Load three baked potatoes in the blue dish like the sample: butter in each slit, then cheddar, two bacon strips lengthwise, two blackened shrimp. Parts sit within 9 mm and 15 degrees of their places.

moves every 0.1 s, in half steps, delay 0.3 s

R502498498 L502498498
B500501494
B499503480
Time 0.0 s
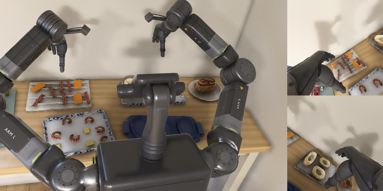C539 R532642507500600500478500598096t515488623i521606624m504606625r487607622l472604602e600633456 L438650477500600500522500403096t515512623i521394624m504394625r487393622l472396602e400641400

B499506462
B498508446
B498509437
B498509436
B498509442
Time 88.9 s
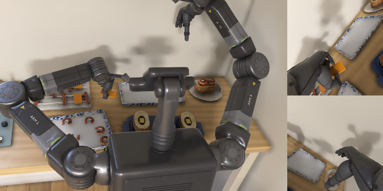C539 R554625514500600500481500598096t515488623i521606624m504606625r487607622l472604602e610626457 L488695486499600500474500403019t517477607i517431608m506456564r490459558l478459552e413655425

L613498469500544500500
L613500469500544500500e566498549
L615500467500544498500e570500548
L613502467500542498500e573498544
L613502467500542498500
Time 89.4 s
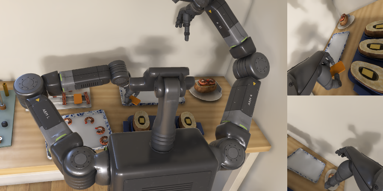C539 R554625514500600500481500598096t515488623i521606624m504606625r487607622l472604602e610626457 L514695479499600500442500418019t517477607i517431608m506456564r490459558l478459552e427654436

L611504469500542500500
L611506467500544500500
L611508469500544498500
L611512469500544498500
L605516470500544498500
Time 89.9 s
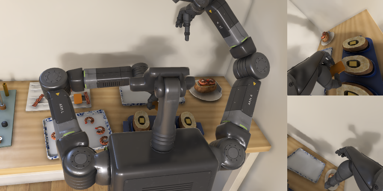C539 R554625514500600500481500598096t515488623i521606624m504606625r487607622l472604602e610626457 L541696472499600500418499443019t517477607i517431608m506456564r490459558l478459552e446655446

L593520471500544500500e585518517
L574520478500540498500e567504509
L549522484502536498500e546500504
L527518490502528498500
L510512495500516500500t499498498r499499499
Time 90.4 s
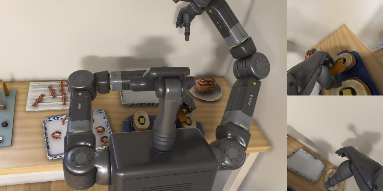C539 R554625514500600500481500598096t515488623i521606624m504606625r487607622l472604602e609626457 L564699466499600500404499473019t517477607i517431608m506456564r490459558l478459552e463659451

L502506496500506500500
L500502498
hold
L498498498
hold
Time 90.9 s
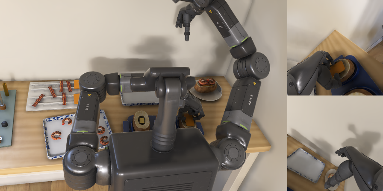C539 R554625514500600500481500598096t515488623i521606624m504606625r487607622l472604602e609626457 L571703464500600500400500492019t517477607i517431608m506456564r490458557l478459552e470661452

hold
hold
L496498498
L494498498
hold
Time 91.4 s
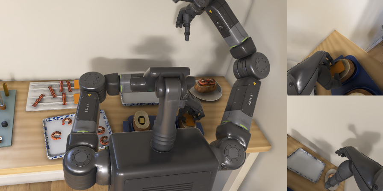C539 R554625514500600500481500598096t515488623i521606624m504606625r487607622l472604602e609626457 L571704464500600500400500492019t517477607i517431608m506456564r490458557l478459552e470661452

hold
hold
Lt499498499i501504499
Lt500499500i500501500
Lt500501500i500499500
Lt500502500
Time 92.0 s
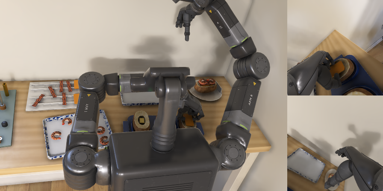C539 R554625514500600500481500598096t515488623i521606624m504606625r487607622l472604602e609626457 L571704464500600500400500492019t517477607i517431608m506456564r490458557l478459552e470661452

Lt500503500i500498500
Lt500502500i499496500m500501504r500502502l500501502
Lm500500506r500501504l500500503
Lm500500506l501502505
L498496498m500500505r500500502l500500503
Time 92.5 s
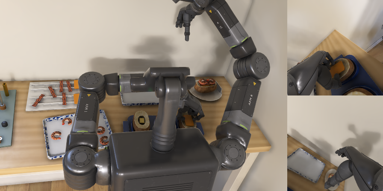C539 R554625514500600500481500598096t515488623i521606624m504606625r487607622l472604602e609626457 L571704464500600500400500492022t517479607i517430608m506456564r490458557l478459552e470661452

L496484498t500499500m500500504r500500502l500500502e498480498
L492470499t500502500i500498500r500500502l500500502e494464496
L469464512i500497500m500500501r500500502e474464494
L442470523502500500500t499503500r500500502
L411478539504498500500r500500502l501500501
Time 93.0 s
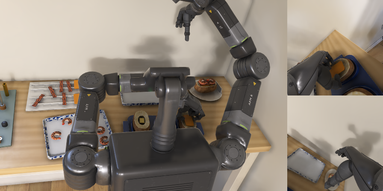C539 R554625514500600500481500598096t515488623i521606624m504606625r487607622l472604602e609626457 L570702464500600500400500492024t517480607i516426608m506456573r490459562l478460557e469657451

L394484546506498500500r500500502
L386488549506496500500l501501501
L386492549506498500500r500501501e412510477
L386494549504498500500e416510473
L386496549504498500500
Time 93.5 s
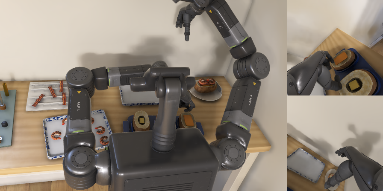C539 R554625514500600500481500598096t515488623i521606624m504606625r487607622l472604602e609626457 L554697472500600503400500491028t516483607i516424608m506456574r490459565l479460559e453657449

L386498549506496502500
L386498551
L384500551506498502500
L386502549506498500500e446512470
L386502549506498500500
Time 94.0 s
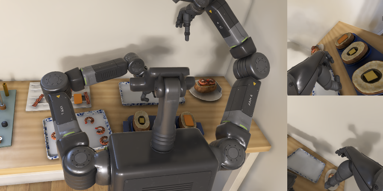C539 R554625514500600500481500598096t515488623i521606624m504606625r487607622l472604602e610626457 L527696484499600507401500488028t516483607i516424608m506456574r490460566l479461559e435660442

L388502549506496500500
L388502549506496502500
L388504549506496502500
L386504551506498502500
L386506551506498500500e481508484
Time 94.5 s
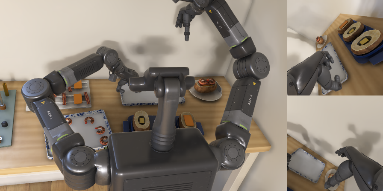C539 R554625514500600500481500598096t515488623i521606624m504606625r487607622l472604602e610626457 L503697495499599511401500487028t516483607i516424608m506456574r490460566l479461559e425663436

L388506549506498500500e487504489
L386508549506496502500e494502496
L388510549506496502500e502506502
L388510549506496502500e509504509
L396514546506498502500e517504515
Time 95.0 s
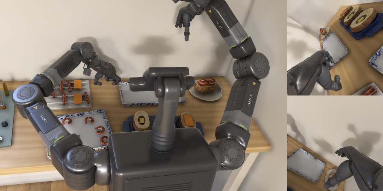C539 R554625514500600500481500598096t515488623i521606624m504606625r487607622l472604602e610626457 L474699509498599516401500484028t516483607i516424608m506456574r490460566l479461559e419666432

L404514543506498502500e524502520
L423516534506498502500e524502520
L446516524506498500500e521502516
L471512512
L488506503
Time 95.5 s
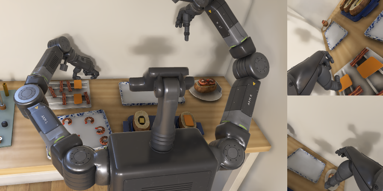C539 R554625514500600500481500598096t515488623i521606624m504606625r487607622l472604602e610626457 L449702520496598520402500482028t516483607i516424608m506456574r490460566l479461559e422666435

hold
L500500498
hold
L500498498
hold
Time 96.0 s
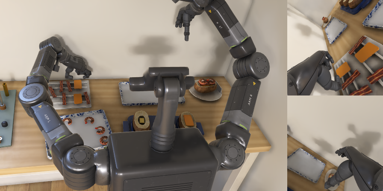C539 R554625514500600500481500598096t515488623i521606624m504606625r487607622l472604602e610626457 L443705523496597522402500482028t516483607i516424608m506456574r490460566l479461559e424667436

L502506496500498502500
L504524496500496502500
L504536496
L502536498
L502528498
L502520498
L502514496
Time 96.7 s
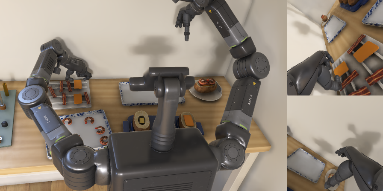C539 R554625514500600500481500598096t515488623i521606624m504606625r487607622l472604602e610626457 L443709523495597522402499480028t516483607i516424608m506456574r490460566l479461559e423669435

L500506496
hold
hold
Lt501494500i500505500
hold
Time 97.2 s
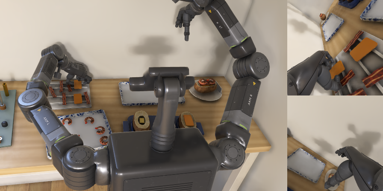C539 R554625514500600500481500598096t515488623i521606624m504606625r487607622l472604602e610626457 L443714523495597522402499480028t516483607i516424608m506456574r490460566l479461559e422672434

Li501505500
Li501506500
hold
Lt500502499i500501499
Lt500499499i500502498m500500498r500499498l500500498
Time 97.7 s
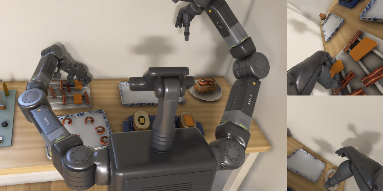C539 R554625514500600500481500598096t515488623i521606624m504606625r487607622l472604602e610626457 L443714523495597522402499480021t516478607i517429608m506456574r490460566l479461559e422672435

Lt500498499m500500497r500500497
L500492498t500496499i500504499m500500497r500500497l501500497
L502486498m500500497r500500497
L502476498t501497499m500500497r500500497l501499498
L502468498i501505499m500500497r500500497l500500498
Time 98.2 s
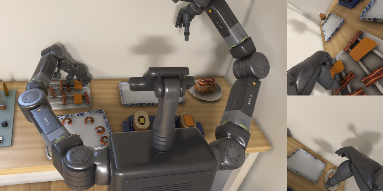C539 R554625514500600500481500598096t515488623i521606624m504606625r487607622l472604602e610626457 L443714523495597522402499480020t516478606i517431607m506456572r490460564l479461558e422672434

L500460498t500497499m500500497r500500497l500500498
L500454498m500500497r500499498l500499498
L502458496
hold
L500490498m500499499r500499499l500499499
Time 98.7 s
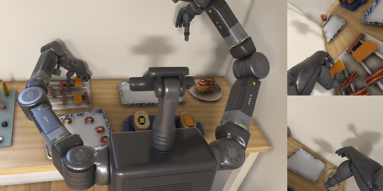C539 R554625514500600500481500598096t515488623i521606624m504606625r487607622l472604602e610626457 L443708523495597522402499480019t517477607i517431608m506456567r490460559l479461554e423668435

hold
hold
L517486487
L536474477
L561468461500502500500e470490476
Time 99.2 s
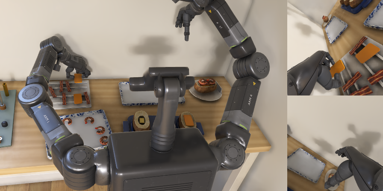C539 R554625514500600500481500598096t515488623i521606624m504606625r487607622l472604602e610626457 L443704523495597522402499480019t517477607i517431608m506455565r490458558l478459552e423667435

L578470450500504500500e470492474
L595476441e472494474
L603478438500504498500e478496478
L605482436500504498500
L608486434
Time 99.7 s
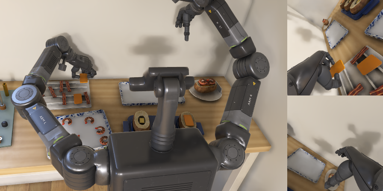C539 R554625514500600500481500598096t515488623i521606624m504606625r487607622l472604602e610626457 L455699516495597522402499481019t517477607i517431608m506455565r490458558l478459552e417665430

L608488434500504500500
L610490434
L608490434500504500500e513486511
L610492434500504498500e517482515
L608494434500504498500e522480520
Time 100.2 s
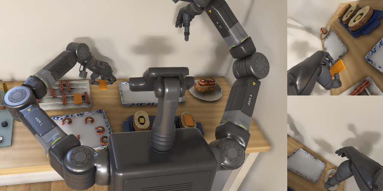C539 R554625514500600500481500598096t515488623i521606624m504606625r487607622l472604602e610626457 L477696503496597522401499483019t517477607i517431608m506455565r490458558l478459552e415664428

L608498432
L608496434500504500500
L608500432
L608502434500504498500
L608504434500504498500e557480537
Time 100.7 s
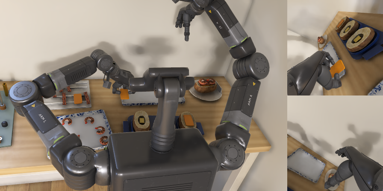C539 R554625514500600500481500598096t515488623i521606624m504606625r487607622l472604602e609627457 L505694487496597523401500486019t517477607i517431608m506455565r490458558l478459552e421660433

L608510434e563480537
L603514436500504500500e571480538
L593520441
L580524448500504498500
L557526462
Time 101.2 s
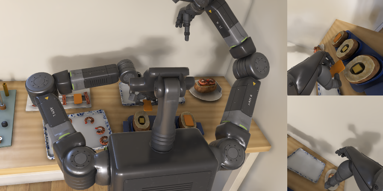C539 R554625514500600500481500598096t515488623i521606624m504606625r487607622l472604602e610626457 L530696472497597523401500489019t517477607i517431608m506455565r490458558l478459552e434655441

L534526477500502498500
L515520489500502500500
L504512494
hold
L498500498
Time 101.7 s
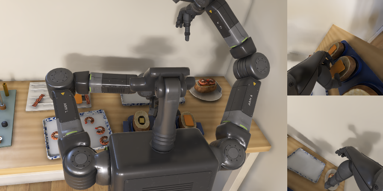C539 R554625514500600500481500598096t515488623i521606624m504606625r487607622l472604602e609626457 L545702463498597523400500491019t517477607i517431608m506455565r490458558l478459552e444656446

hold
hold
L498498498t499499499i500503499
Lt501500500i500501500
Lt500501500i500499500
Lt500502500i500498500
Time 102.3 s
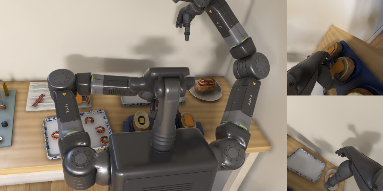C539 R554625514500600500481500598096t515488623i521606624m504606625r487607622l472604602e609626457 L546703463498597523400500492019t517477607i517431608m506455565r490458558l478459552e445657446

Lt499503500i500497500
Li499496500m500501503r500500502l500500502
Lt500501500m500501505l501502502
Ll501502502
L498490498r500500502l500500502
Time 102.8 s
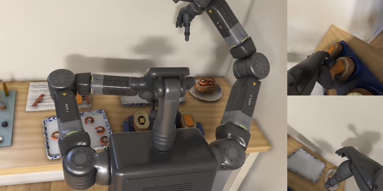C539 R554625514500600500481500598096t515488623i521606624m504606625r487607622l472604602e609626457 L546704463498597523400500492023t517480607i517429608m506455565r490458558l478459552e445657446

L498476498i500500499l500500501
L482466505t499502499i500497499m500500502r500500502l500500502
L455464512498498500500m500500503r500500502
L424472524494496500500m500500503l500500502
L399480532494496500500t500501500m500500502r500500502l500500502e421510462
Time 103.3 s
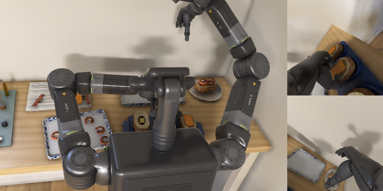C539 R554625514500600500481500598096t515488623i521606624m504606625r487607622l472604602e609626457 L545700463498597523400500492025t517481607i516426607m506456570r490459561l478460556e444655446

L385488537492496499500m500500502e413514453
L381492539492496499500r500500502
L383494539492494499500l501500501
L383498539494494500500r500501501
L383500539494494500500l500501501
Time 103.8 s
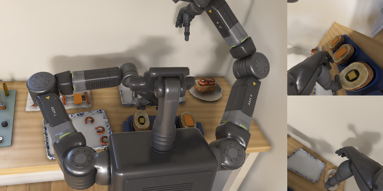C539 R554625514500600500481500598096t515488623i521606624m504606625r487607622l472604602e610626457 L523696470498598518401500489028t516483606i516423607m506456574r490459564l478460558e426657437

L383502539492496499500r500501501e450518454
L383504539492496499500e457512456
L383504539492496499500
L383506539494494500500
L383508539492494499500
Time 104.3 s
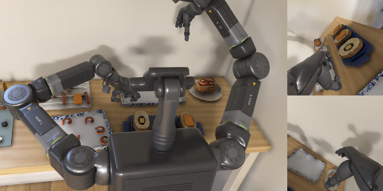C539 R554625514500600500481500598096t515488623i521606624m504606625r487607622l472604602e610626457 L498696479499599512401501485028t516483606i516423607m506456574r490460566l478461560e415662427

L383510539492494499500
L385512539492496499500
L387514539494496502500e494506494
L393518536494496502500e500502502
L409520531494496502500e504502504
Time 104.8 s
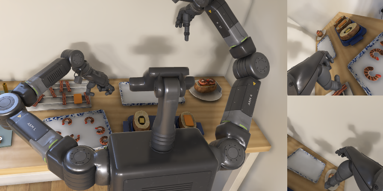C539 R554625514500600500481500598096t515488623i521606624m504606625r487607622l472604602e610626457 L468699489500600506402501481028t516483606i516423607m506456574r490460566l478461560e407667419

L434520523494496500500
L459518515496496500500
L479510506
L494504500
hold
